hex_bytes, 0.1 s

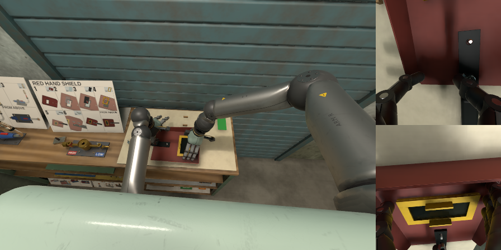R 7 737 340, -29 96 -2, -6 -4 -100, 126, tips 0 -76 144, 23 75 146, 0 74 147, -23 75 147. L -160 721 398, 14 97 18, -26 21 -94, 41, tips 0 31 145, 23 -102 129, 0 -28 147, -23 -102 129. Base. Head 4 57. Camera 770, 0 84 54, 100 0 0

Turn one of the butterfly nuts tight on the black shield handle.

80080080080080080000080080080080080080080080080080080080084684F7FB800800800B09800800800800800800800800800800800800800800800800800
